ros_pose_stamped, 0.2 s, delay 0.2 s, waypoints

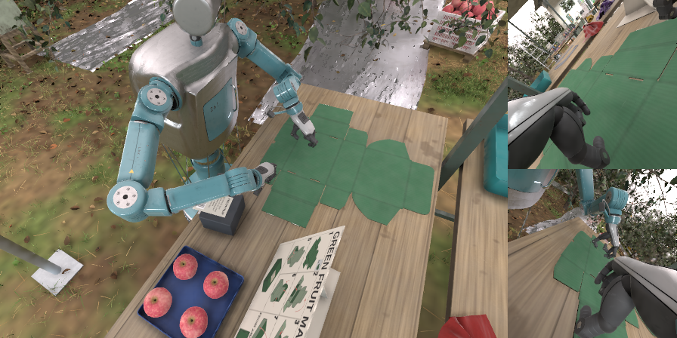R 442 -186 54, 4 17 -99, 19 97 17, 31, tips 16 15 107, 16 78 108, 6 43 74. L 482 68 37, 2 4 -100, -96 27 -1, 30, tips 16 -16 107, 16 -78 108, 6 -44 74. Base. Camera 699 -661 810, -34 53 -78, 88 47 -6
right_pose: {position: {x: 0.4423, y: -0.1864, z: 0.0540}, orientation: {x: 0.096, y: 0.992, z: 0.085, w: 0.012}}
right_gripper: {position: 0.0305}
right_thumb: {thumb_x: 0.0162, thumb_y: 0.0151, thumb_z: 0.1072}
right_index: {index_x: 0.0160, index_y: 0.0781, index_z: 0.1077}
right_middle: {middle_x: 0.0061, middle_y: 0.0431, middle_z: 0.0745}
left_pose: {position: {x: 0.4823, y: 0.0677, z: 0.0368}, orientation: {x: -0.604, y: 0.797, z: 0.012, w: 0.022}}
left_gripper: {position: 0.0302}
left_thumb: {thumb_x: 0.0160, thumb_y: -0.0157, thumb_z: 0.1070}
left_index: {index_x: 0.0158, index_y: -0.0781, index_z: 0.1079}
left_middle: {middle_x: 0.0061, middle_y: -0.0438, middle_z: 0.0740}
base: {forward: 0.0000, left: 0.0000, turn_left: 0.000}

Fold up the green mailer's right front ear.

right_pose: {position: {x: 0.4317, y: -0.1887, z: 0.0550}, orientation: {x: 0.088, y: 0.992, z: 0.087, w: 0.007}}
right_gripper: {position: 0.0298}
right_thumb: {thumb_x: 0.0166, thumb_y: 0.0149, thumb_z: 0.1078}
right_index: {index_x: 0.0161, index_y: 0.0785, index_z: 0.1073}
right_middle: {middle_x: 0.0061, middle_y: 0.0432, middle_z: 0.0748}
left_pose: {position: {x: 0.4825, y: 0.0678, z: 0.0364}, orientation: {x: -0.607, y: 0.794, z: 0.013, w: 0.021}}
left_gripper: {position: 0.0301}
left_thumb: {thumb_x: 0.0161, thumb_y: -0.0154, thumb_z: 0.1073}
left_index: {index_x: 0.0158, index_y: -0.0781, index_z: 0.1078}
left_middle: {middle_x: 0.0061, middle_y: -0.0438, middle_z: 0.0739}
base: {forward: -0.0002, left: -0.0004, turn_left: 0.000}
